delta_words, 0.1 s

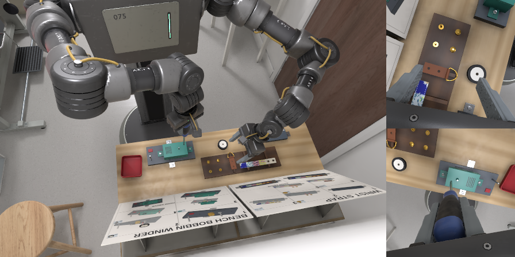R 11 777 378, 0 100 0, -81 0 -59, 29. L 215 907 351, -41 91 -11, -26 0 97, 82. Base. Camera 1002, 5 90 44, 100 -5 0

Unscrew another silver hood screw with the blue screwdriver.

R left 26 near 5 cw 28 close 27 L right 0 B500500500
